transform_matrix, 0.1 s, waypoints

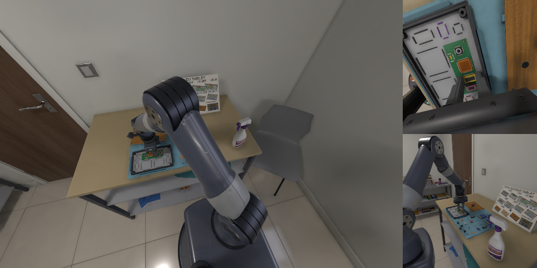R 468 276 28, 0 1 -100, 100 -1 0, 25. Base. Camera 13 135 676, 61 -16 -77, -25 -97 0
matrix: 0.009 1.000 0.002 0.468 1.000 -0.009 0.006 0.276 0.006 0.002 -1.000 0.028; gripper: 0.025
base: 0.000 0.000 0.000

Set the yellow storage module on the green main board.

matrix: 0.009 1.000 -0.001 0.468 1.000 -0.009 0.003 0.276 0.003 -0.001 -1.000 0.028; gripper: 0.032
